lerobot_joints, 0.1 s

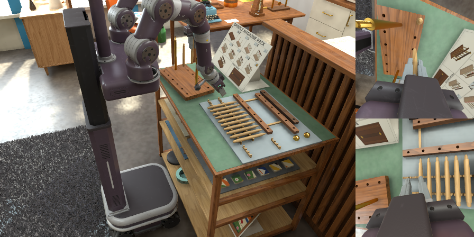R joints -15 30 65 74 -1 -23 10, 490 -69 106, 54 15 -83, 13 -99 -9, 22. L joints 15 35 28 83 1 34 81, 477 301 207, 0 -1 -100, 99 12 0, 14. Torso joints 848. Base. Camera -150 -1159 908, 27 74 -62, 94 -35 -1
{"right_j1.pos": -15.4, "right_j2.pos": 29.8, "right_j3.pos": 65.1, "right_j4.pos": 74.1, "right_j5.pos": -0.6, "right_j6.pos": -23.2, "right_j7.pos": 9.8, "right_grip.pos": 23, "left_j1.pos": 15.3, "left_j2.pos": 34.6, "left_j3.pos": 28.0, "left_j4.pos": 82.9, "left_j5.pos": 1.2, "left_j6.pos": 34.4, "left_j7.pos": 80.7, "left_grip.pos": 15, "t1.pos": 848.3, "forward.pos": 0.0, "left.pos": 0.0, "turn_left.pos": 0.0}

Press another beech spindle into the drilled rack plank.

{"right_j1.pos": -15.2, "right_j2.pos": 33.1, "right_j3.pos": 59.5, "right_j4.pos": 72.0, "right_j5.pos": -0.1, "right_j6.pos": -9.0, "right_j7.pos": 11.4, "right_grip.pos": 23, "left_j1.pos": 17.9, "left_j2.pos": 35.2, "left_j3.pos": 27.6, "left_j4.pos": 82.1, "left_j5.pos": 0.4, "left_j6.pos": 34.9, "left_j7.pos": 78.8, "left_grip.pos": 0, "t1.pos": 848.3, "forward.pos": 0.0, "left.pos": 0.1, "turn_left.pos": 0.0}
